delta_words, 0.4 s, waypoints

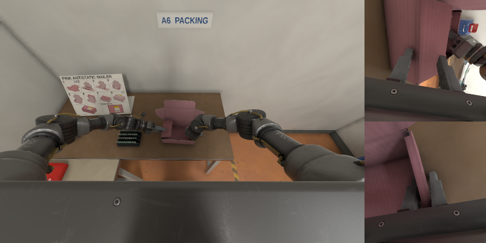R 89 796 413, 14 87 47, 99 -9 -13, 16. L -134 731 395, 83 56 7, 56 -80 -21, 42. Base. Head 0 58. Camera 1619, 0 85 53, 100 0 0

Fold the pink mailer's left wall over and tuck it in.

R right 5 down 11 away 6 tipaway 3 cw 1 tipright 2 close 3 L right 1 down 16 away 8 tipaway 2 ccw 2 tipleft 10 close 11 B500500500
